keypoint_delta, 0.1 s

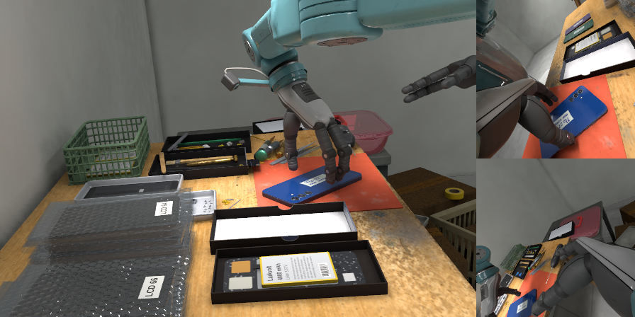R 315 209 916, -91 24 -33, -25 30 92, 96, tips 15 -12 123, 21 106 124, 4 106 125. L 95 296 793, 1 100 -2, -61 2 79, 73, tips 15 -3 125, 21 -90 126, 4 -91 126. Camera 330, -3 32 95, 100 8 0

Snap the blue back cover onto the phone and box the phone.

R500500500 L499507499496500504502501498t500500500i500500500m500500500
